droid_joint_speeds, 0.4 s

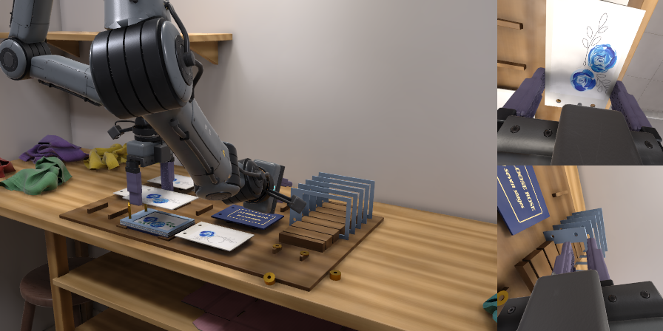R joints -16 36 -43 94 14 8 -64, 368 -140 114, 79 51 -35, 34 12 93, 21. L joints -17 24 -52 112 -8 -83 1, 158 62 86, 0 0 -100, -89 -46 0, 91. Torso joints 699. Base. Camera -214 -990 452, 49 83 -27, 86 -51 0

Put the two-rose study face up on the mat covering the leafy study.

[0.18, -0.37, 0.07, -0.76, 0.26, 0.94, -0.03, 0.78, 0.01, 0.00, -0.01, -0.01, 0.00, 0.00, 0.00, 0.11, 0.000, 0.000, 0.000, 0.000]
